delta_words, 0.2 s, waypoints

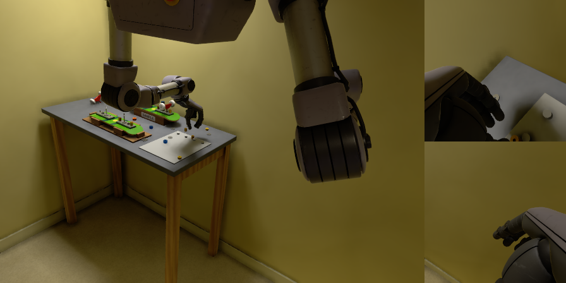R 374 343 772, 0 100 0, 56 0 83, 96, tips 15 -12 123, 26 105 124, 5 106 125, -16 106 122, -40 102 103. L -43 498 1204, 0 100 1, -77 1 -64, 22, tips 15 -28 124, 22 -65 125, 5 -65 125, -11 -40 66, -27 -38 59. Base. Camera 1348, 4 43 90, 100 -8 0

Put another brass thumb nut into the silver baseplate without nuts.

L down 16 tipaway 0 close 1t500500500i500500500m500500500r500500500l500500499 B500500500
